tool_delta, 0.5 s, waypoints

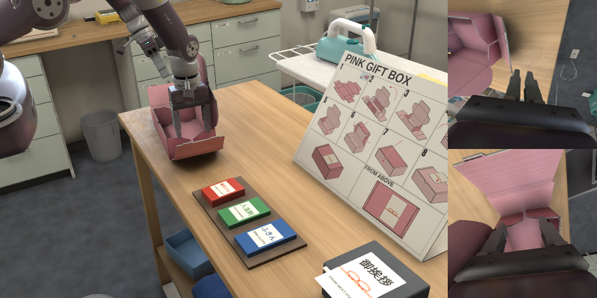R -120 519 1019, 0 100 -1, -96 0 -30, 68. L -227 477 1350, 41 87 -27, -12 34 93, 14. Base. Camera 596, -4 50 87, 100 7 0

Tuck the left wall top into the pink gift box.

R500501508499500500501 L504510515502499496500 B500500500
